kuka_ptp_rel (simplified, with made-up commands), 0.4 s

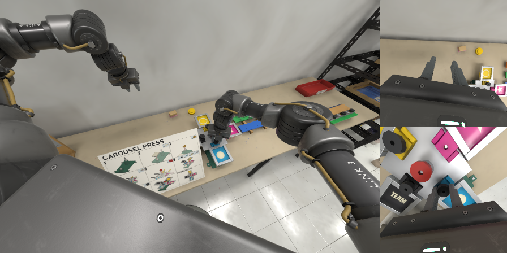R joints 81 -7 -105 63 -74 -2 -28, 533 19 106, 0 0 -100, 15 -99 0, 27. L joints 124 62 -119 115 -78 -11 -11, 527 474 354, 41 19 -89, 47 -88 3, 38. Torso joints 889. Base. Head 20 52. Camera 121 27 728, 58 21 -78, 34 -94 0

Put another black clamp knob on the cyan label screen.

R: PTP_REL {A1 0.54, A2 -0.11, A3 -1.04, A4 0.41, A5 0.81, A6 0.88, A7 44.96}
R: GRIP(0.0)
L: PTP_REL {A1 0.06, A2 -0.02, A3 0.02, A4 -0.07, A5 -0.04, A6 0.08, A7 -0.05}
